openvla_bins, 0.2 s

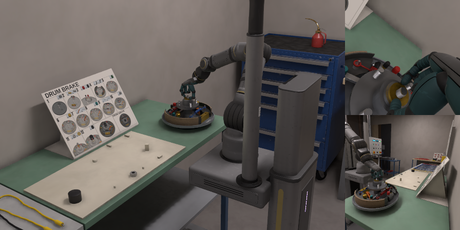R 69 -80 2019, -7 94 34, -68 -29 67, 16, tips 13 17 91, 15 54 92, 5 37 55. Base. Camera 1689, -3 -92 -38

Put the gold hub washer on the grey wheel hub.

128 128 128 128 128 128 5 128 128 128 128 128 128 128 128 128 128 128 128
